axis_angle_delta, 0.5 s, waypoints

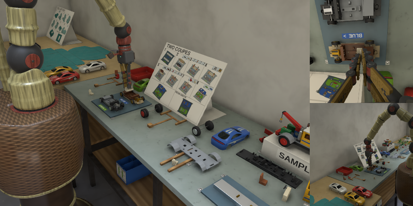R 506 58 76, -1 -14 -99, 0 99 -14, 3. Base. Camera -158 -1096 647, 52 72 -46, 81 -58 1

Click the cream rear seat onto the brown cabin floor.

position: -0.1 0.0 -0.2; rotation: -0.42 -0.56 -0.71 0.6; gripper: 0.0
base: 0.0 0.0 0.0
